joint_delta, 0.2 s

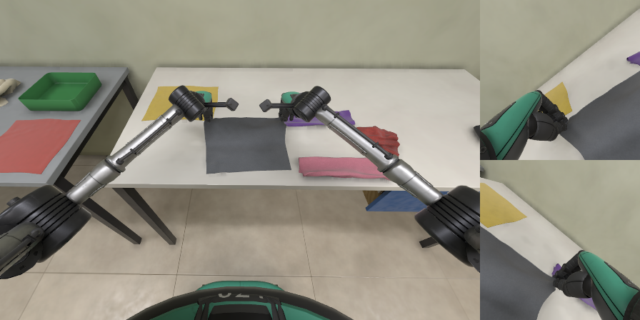R joints 45 31 -48 89 16 -60 46, 629 -147 913, 23 0 -97, 97 1 23, 0, tips 17 47 124, 23 54 127, 6 47 126, -12 46 122, -28 49 109. L joints 44 24 -47 88 9 -64 47, 629 107 915, 24 0 -97, -97 -1 -24, 0, tips 15 -41 125, 22 -50 126, 5 -48 126, -12 -47 122, -27 -49 109. Torso joints 310. Base. Head 0 49. Camera 104 0 1359, 61 0 -79, 0 -100 0

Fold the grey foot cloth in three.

R503490497475502512494500t503536478i495472486m499489493l500500500 L504491498475501513496500t505461477i496524488m499512493r500499500
